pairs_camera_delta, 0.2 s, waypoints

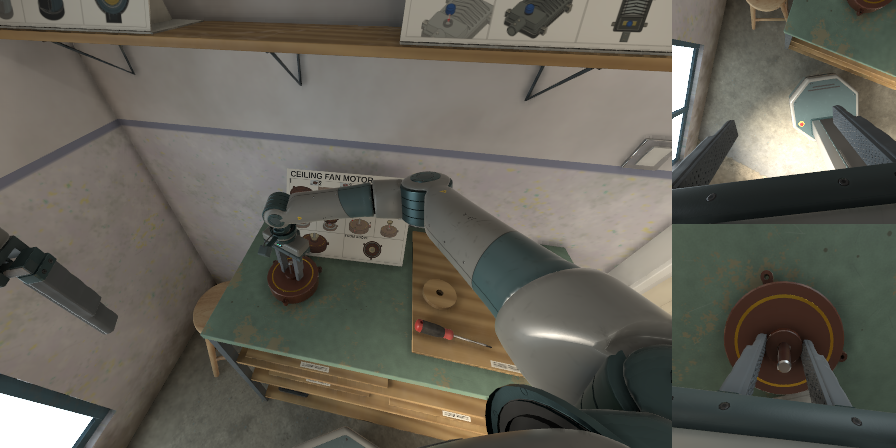R -138 150 805, 0 71 70, -85 -37 38, 47. L -359 137 309, 0 71 70, 96 -20 21, 128. Base. Camera 1592, 0 -71 -70

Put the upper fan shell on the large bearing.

R: position x=+0 y=-2 z=-1 rotation rx=-0.1 ry=+0.1 rz=+0.0 grip=+15 | L: position x=+0 y=+0 z=+0 rotation rx=+0.0 ry=-0.1 rz=+0.1 | base forward=+0 left=+0 turn_left=+0.0
